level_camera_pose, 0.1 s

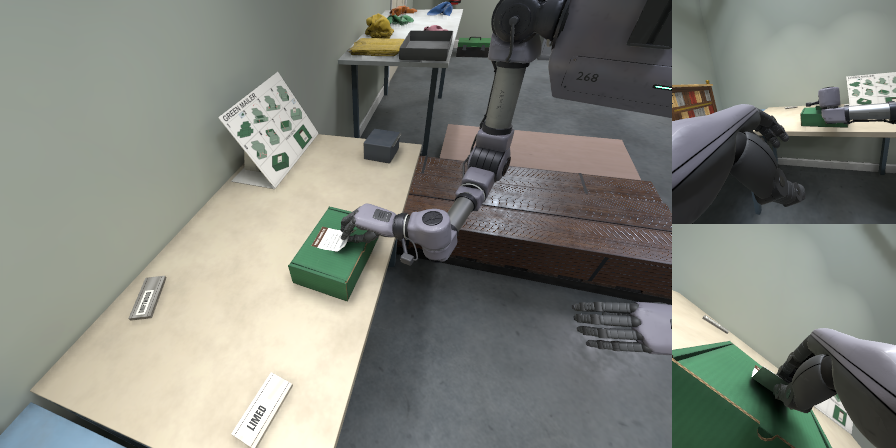R -15 607 595, -60 75 28, -71 -66 25, 0, tips 15 39 123, 21 53 126, 5 53 125, -11 46 119, -29 50 109. L 441 571 326, -40 75 53, 91 38 15, 64, tips 15 -7 125, 24 -86 126, 5 -86 126, -14 -87 122, -36 -87 109. Base. Camera 714, -5 68 73, 100 7 0
R496652399440575528429434525000t500500500i500500500m500500500r500500500l500500500 L610643332460575553591538515064t500500500i500500500m500500500r500500500l500500500 B500500500

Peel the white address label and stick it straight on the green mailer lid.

R496652399460589519416455531015t500490501i501511500m500509500r499511501l497514501
